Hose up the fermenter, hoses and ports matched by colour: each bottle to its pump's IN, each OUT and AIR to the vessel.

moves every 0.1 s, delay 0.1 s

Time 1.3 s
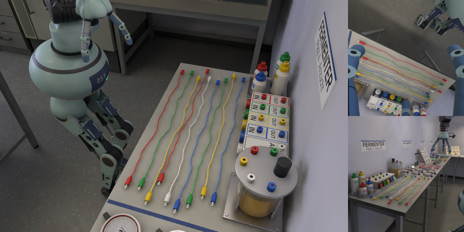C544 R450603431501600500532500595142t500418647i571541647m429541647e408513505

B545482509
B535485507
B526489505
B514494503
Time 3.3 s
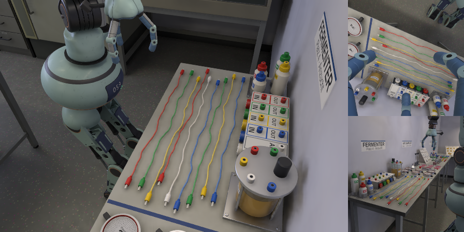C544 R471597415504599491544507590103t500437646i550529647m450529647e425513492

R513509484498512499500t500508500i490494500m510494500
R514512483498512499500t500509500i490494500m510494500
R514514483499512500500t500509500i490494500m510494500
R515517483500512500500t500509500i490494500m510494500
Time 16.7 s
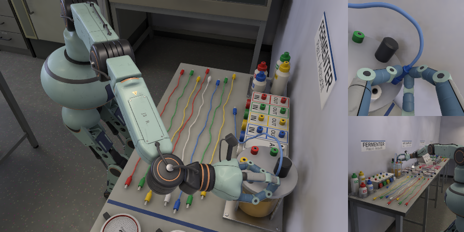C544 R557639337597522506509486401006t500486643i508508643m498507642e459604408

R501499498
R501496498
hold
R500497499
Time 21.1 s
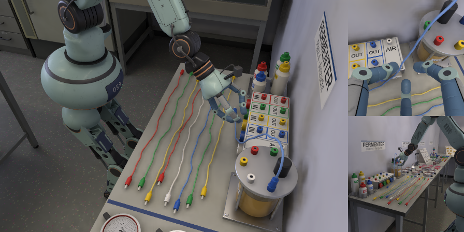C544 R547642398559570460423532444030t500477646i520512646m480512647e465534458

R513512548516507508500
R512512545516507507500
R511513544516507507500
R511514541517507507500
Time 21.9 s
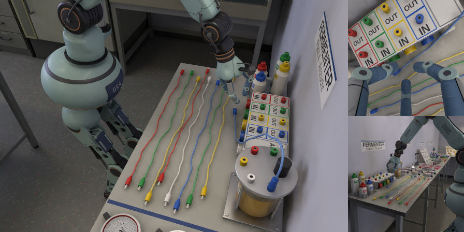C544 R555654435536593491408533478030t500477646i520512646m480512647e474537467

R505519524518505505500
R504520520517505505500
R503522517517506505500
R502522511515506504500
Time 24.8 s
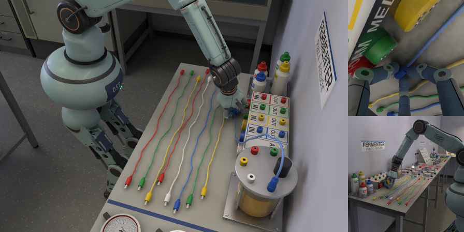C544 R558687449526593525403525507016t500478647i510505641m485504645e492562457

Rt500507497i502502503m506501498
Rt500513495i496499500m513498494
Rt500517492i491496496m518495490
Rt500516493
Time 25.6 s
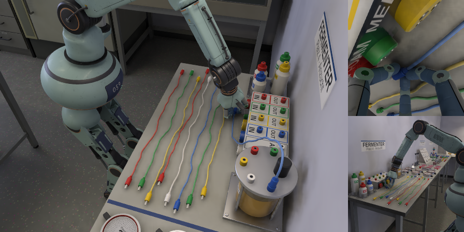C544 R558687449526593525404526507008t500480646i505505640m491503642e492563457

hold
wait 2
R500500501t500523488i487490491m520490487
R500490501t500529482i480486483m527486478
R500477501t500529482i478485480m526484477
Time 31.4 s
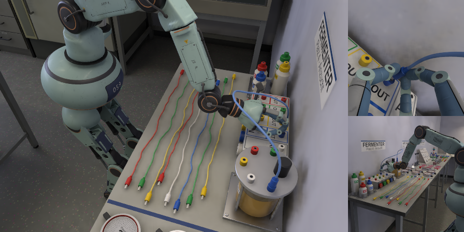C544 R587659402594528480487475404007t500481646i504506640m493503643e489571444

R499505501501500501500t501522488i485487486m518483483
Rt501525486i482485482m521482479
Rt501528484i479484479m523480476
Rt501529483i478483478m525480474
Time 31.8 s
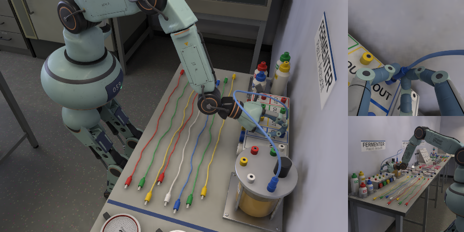C544 R587660402594528480487476404007t500481646i504506640m493504643e489572443

Rt501531480i476482475m527479471
R500506500t501533479i475481473m528478469
R500508500t501533478i475481472m528478468
R500510500t501533478
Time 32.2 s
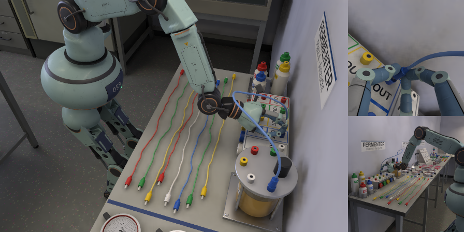C544 R587660402594528480487476404006t500481646i504506640m494504642e489572443

R500510500t501532479i475482474m530482469
R500512500501500502500
R500514500
R500516499t500533477i475481475
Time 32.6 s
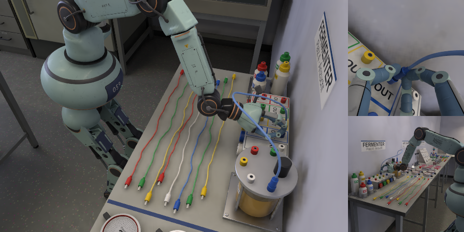C544 R587662402594528480487476404006t500482646i504507640m495505642e489573443

R500517499
R499516498t500532478
hold
hold
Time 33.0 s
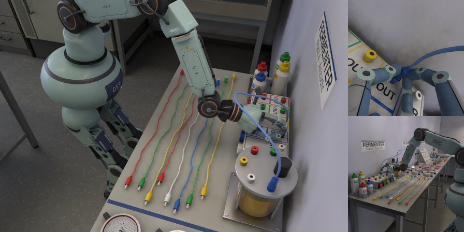C544 R587663402594527480487477404006t500483645i505507640m495505642e490575443

hold
hold
R499507498
R499502498
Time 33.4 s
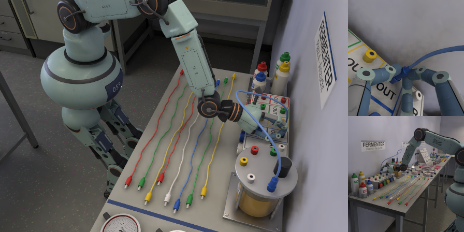C544 R587663402594527481487477404006t500483645i505507640m495505642e490575443

R499499498
R499496498m530481469
hold
hold
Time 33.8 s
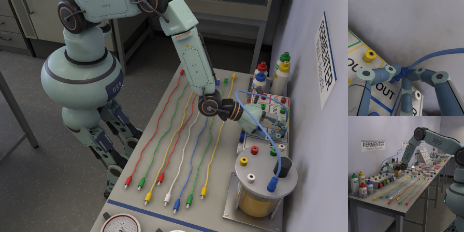C544 R587663402594530481487477404006t500483645i504507640m494505643e489573443

R499497499
hold
hold
R499500500500500500500
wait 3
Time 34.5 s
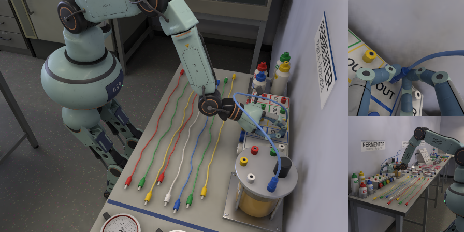C544 R587663402593530480487477404006t500483645i504507640m494505643e489573443

hold
R500500500
Ri476481475m530481469
Ri477481475m529481469
hold
Rt500521488i486488486m518487483
Rt500504498i500498498m501497498
Rt500498500i505501500m495500500
Rt500496500i507502501m493501501
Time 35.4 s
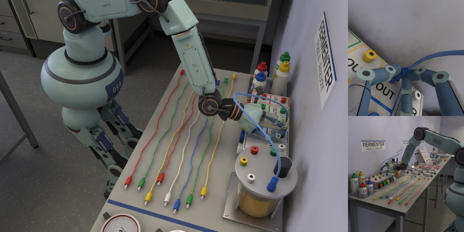C544 R587663402593530480487477404007t500482645i504508640m494505642e489573443

Rm494501501
Ri503501501m497501501
Ri502501501m497502501
Rt500500501i506502503m494504502
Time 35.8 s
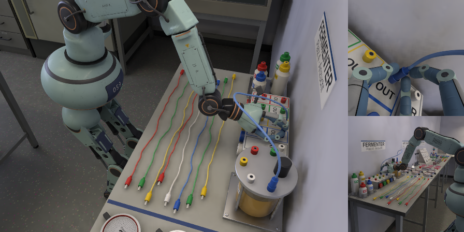C544 R587663402593530480487477404017t500478645i510509641m488507643e489573443

R497499500t500499501i508502504m493504502
R489496501i508502504m494503502
R481494503499500501500i506501503m496502502
R477494504497500505500t500499500
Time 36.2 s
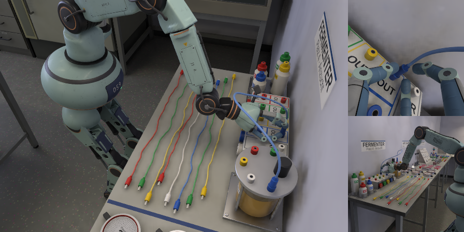C544 R584661402593530480487476404028t500478646i518511645m481510646e488571443

R475495504494500510500
R474496502491500514500
R473497499490500516500i500500501
R474497496490499516500
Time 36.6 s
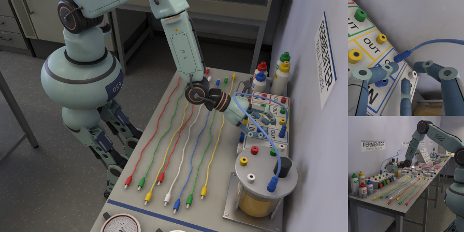C544 R573660403588542476492465407031t500477646i520511646m479511647e484561445

R476497494489498516500
R477496493489498516500
R478497492489497516500
R479497490489497516500
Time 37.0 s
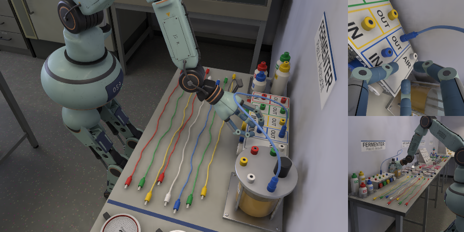C544 R562659400577557471504450414031t500477646i520512647m479511647e479551448

R481497489490496516500
R482497489491496516500
R482497488491496516500
R482497487491495516500
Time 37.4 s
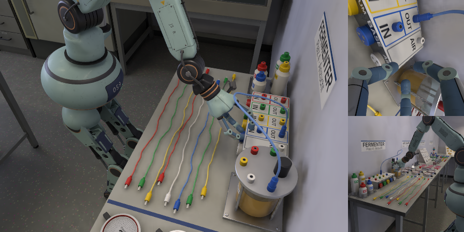C544 R553658396564569465523441423031t500477646i520511647m479511647e474546450

R483497486492494517500
R484496485492494517500
R484497485492494517500
R485497484494494517500
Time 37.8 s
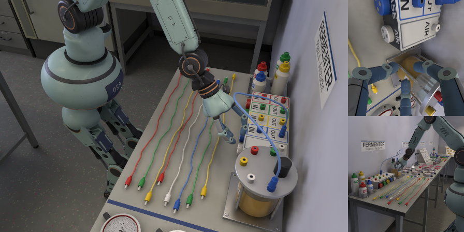C544 R545657390549578461544440433031t500477646i520511647m479511647e472543451

R485497484495493517500
R485497483496492517500
R485498482497492517500
R486499482498492517500
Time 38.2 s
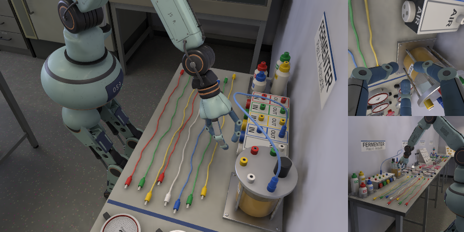C544 R538656383532586460565449444031t500477646i520511647m479511647e471543450

R486500482499492518500
R486500481499492518500
R486502481501491517500
R486504481502491517500
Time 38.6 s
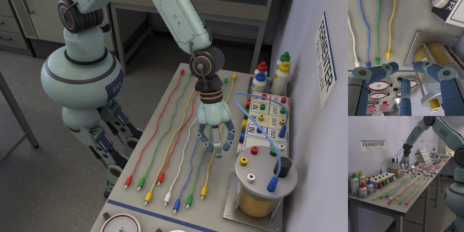C544 R531656375514591462583468454031t500477646i520511647m479511647e472546447

R487506481503491516500
R487508481505491516500
R488512482506491516500
R490516484506491515500
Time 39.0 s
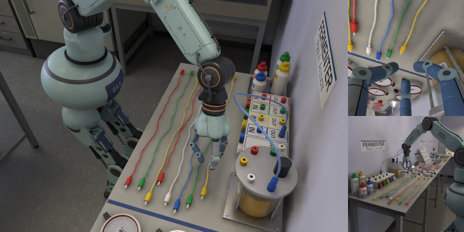C544 R525659367496595469593492465031t500477646i520511647m479511647e475554440

R493520486507491513500
R497523490507492510500
R500524494505494507500
R502521497503496504500
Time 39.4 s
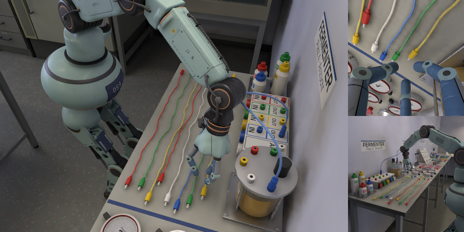C544 R522668362483596478597512477031t500477646i520511647m479511647e478568433

R503515499
R502508500
hold
hold
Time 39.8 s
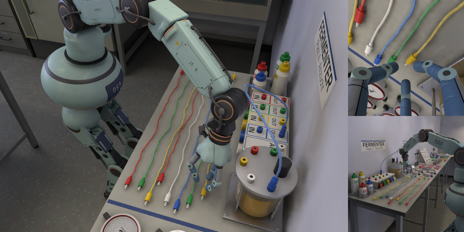C544 R523673362481596479597515480031t500477646i520511647m479511647e481575431

hold
hold
hold
R501506500
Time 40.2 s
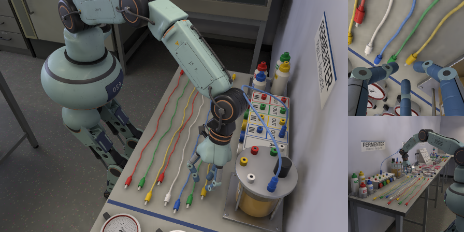C544 R523673362481596479597514480031t500477646i520511647m479511647e480575431

R503512499
R504517499500501500500
R505519499
R504517500500501500500
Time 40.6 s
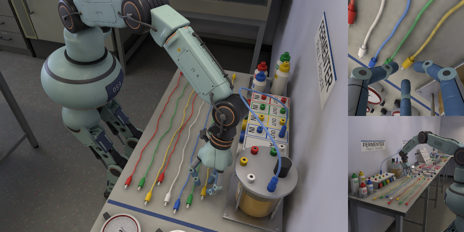C544 R524679362481596479597515479031t500477646i520511647m479511647e482579430

R502512500
R501506500
hold
hold
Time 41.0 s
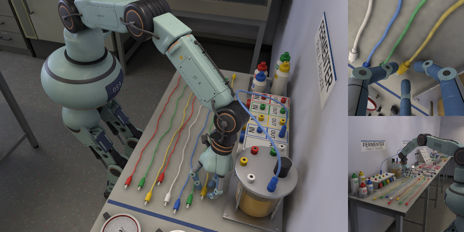C544 R525683362481596479597515478031t500477646i520511647m479511647e483584429

hold
R500508500t500504501i495497500m505498500
R500515500
R500515500t500504501i495497500m505498500
R499515499t500506500i499500502m505497500
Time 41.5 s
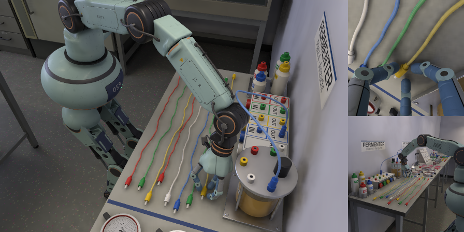C544 R526686362481596479597514478022t500479647i514507645m482510647e483586429

R498513499t500501500i506504504m505497500
Rt500501499
Rm505498500
Rt500503499i505503503m502501500
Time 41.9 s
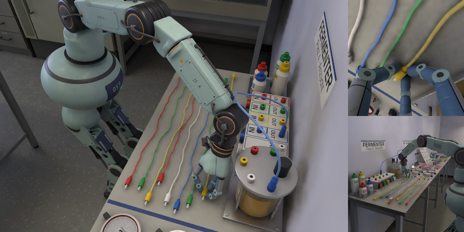C544 R526686362481596478597514478015t500480647i509505643m486507647e483587429

Rt500509497i498500500m508497496
Rt500515494i491496496m515494492
Rt500518492i487493493m519491489
hold
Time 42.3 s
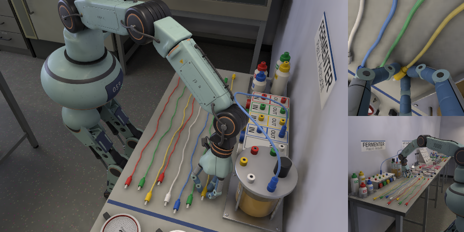C544 R525687362481596479597514478011t500481646i508505642m490506645e483587429

Ri490493494
hold
R500510499500500499500t500519491i487491491m516489489
R499503500t500528484i477485481m526484478
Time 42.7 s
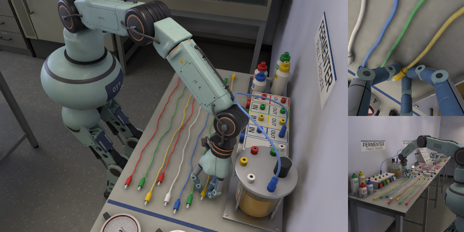C544 R525687362480596479596515478008t500482646i507505642m493506644e483587429

R498493500t500530481i474484477m528482474
R497478501t500530481
R496464502498502498500t500527483i477484479m525483477
R495464504493505495500t500522488i483488487m519486485
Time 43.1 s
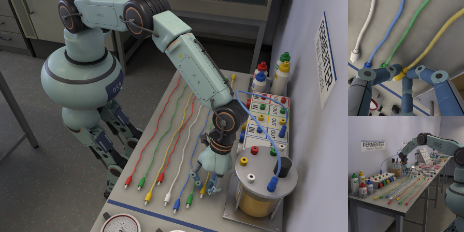C544 R524681362481596479597514478006t500483646i506506642m494506643e482582430

R496469507488507492500
R498475509488508489500m518486485
R500478509489508487500t500522488
R501482509491508486500
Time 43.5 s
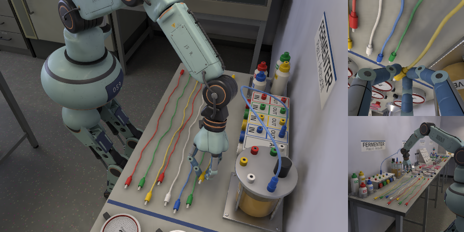C544 R523668364491593465594496467007t500483646i506506642m494506643e478563436

R501485508492507485500
R501486507494507484500
R502486507495507483500
R502487506497506482500
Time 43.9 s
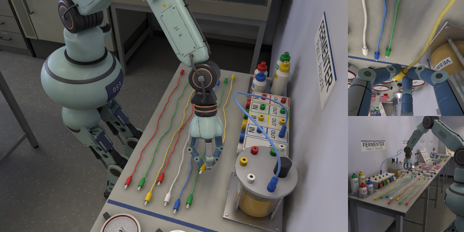C544 R524661367508589454586471458007t500483646i506506642m494506643e473551442

R502488505499506482500
R502488503501506481500
R502489503502505481500
R502488502503505482500
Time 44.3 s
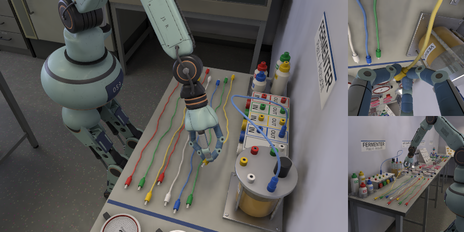C544 R526655369527583452571449452007t500483646i506506642m494506643e468544445

R502488501504506482500
R502488500505505482500
R502489500507504482500
R502489500508504482500
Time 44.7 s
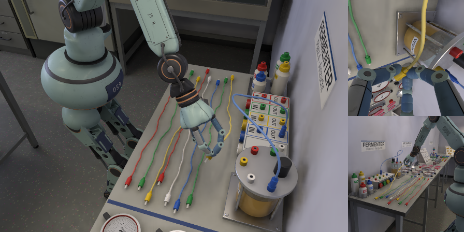C544 R527650369545576453551435444007t500483646i506506642m494506643e463540446

R502489498508504483500
R502489497509503483500
R502488496510503484500
R502488496511503484500
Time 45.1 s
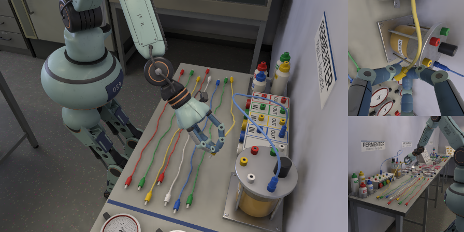C544 R529644369561568460530432433007t500483646i506506642m494506643e459538443

R502488495511502484500
R502488493512501484500
R503487493512501485500
R503487492513500485500
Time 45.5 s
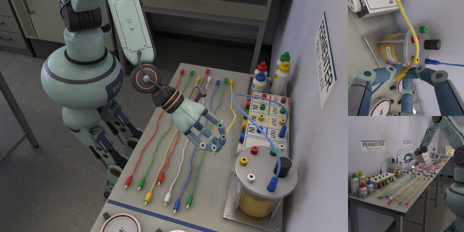C544 R530639366575558468513440421007t500483646i506506642m494506643e456539439

R503488491513499486500
R503487490513498486500
R504488489514497487500
R505488488514496487500
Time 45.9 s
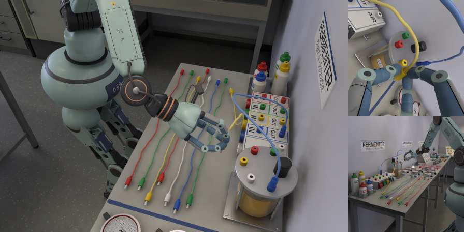C544 R532633363586546480504455411007t500483646i506506642m494506643e453543433

R505489488514494488500t500523487i481487485m520485483
R506490487514492489500i482488486m519486484
R507491486514491490500i481487485m520485483
R509495487513490492500t500526485i478485482m523484480
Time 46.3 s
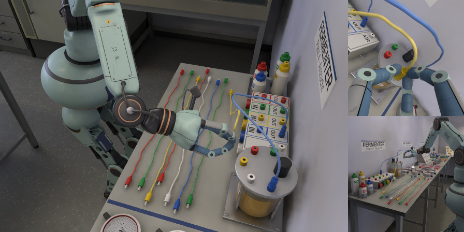C544 R535628358594533498507474404006t500483646i506506642m494506643e452552424

R512499489512488493500t500523487i481487485m520485483
R514506493509488495500t500526485i478485482m523484480
R515511497506491497500t500523487i481487485m520485483
R515512501503495499500t500522488i482488486m519486484
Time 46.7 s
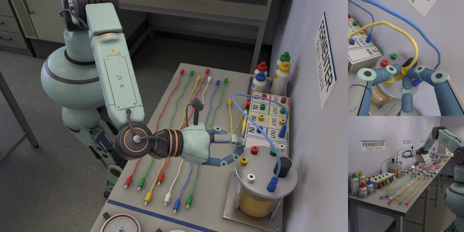C544 R540628355595525519522488403006t500483646i506506642m494506643e453568414

R513511503i483488487m519486485
R507507502
R502503500500501499500
R500501500
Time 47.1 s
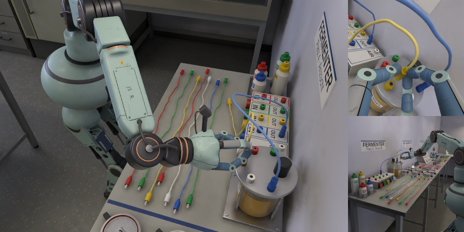C544 R545632355595524522525490404007t500483646i506506642m494506643e456576412

hold
hold
hold
hold
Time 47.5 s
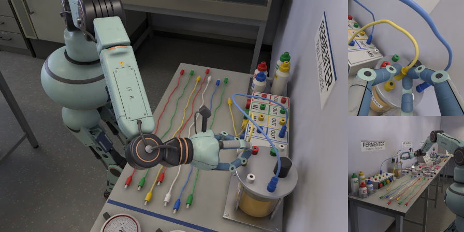C544 R545632355595523522524490404007t500483646i506506642m494506643e456576412

R500501500499499502500
R500502499497499504500
R501505499497500504500
R501508500498500503500
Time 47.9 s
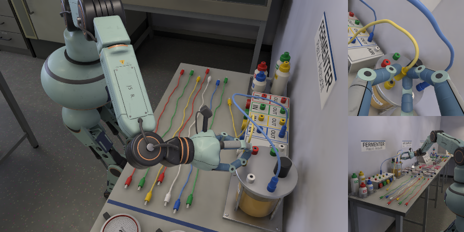C544 R545632355594527521525488404007t500483646i506506642m494506643e456576412

R500512500
R500513500501500501500
R500509500
Rt500525486i479486483m522484481
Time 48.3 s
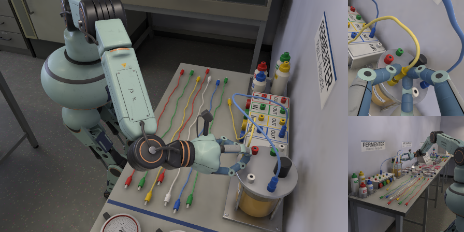C544 R545637355593529522526489404007t500483646i506506642m495506643e457577412

Rt500528483i476484479m524483477
Rt500530481i473483476m527481474
Rt500532479i471482473m529480471
R501506500t500533477i470481470m530479468
R501509499501500501500t500534477
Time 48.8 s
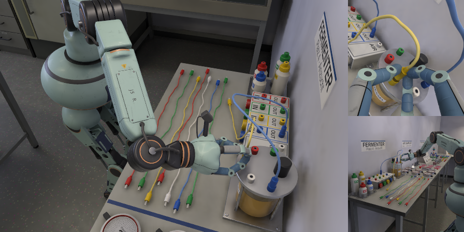C544 R545637355593529522526489404006t500484646i506506642m495506643e457578412

R501512499502500502500
R501514499502500502500
R501515499
R501516498501500501500
